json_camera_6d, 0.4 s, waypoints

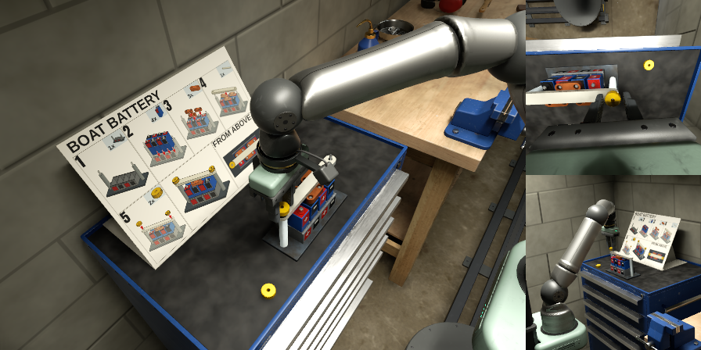R 34 59 651, 6 69 72, -58 61 -54, 36. Camera 1603, -7 -69 -72
{"arm": {"position": [0.034, 0.059, 0.651], "rotation": [0.812, 0.388, -0.436, -0.581, 0.612, -0.537], "gripper": 0.036}}

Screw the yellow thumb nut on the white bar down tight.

{"arm": {"position": [0.034, 0.059, 0.652], "rotation": [0.809, 0.392, -0.439, -0.585, 0.610, -0.534], "gripper": 0.000}}
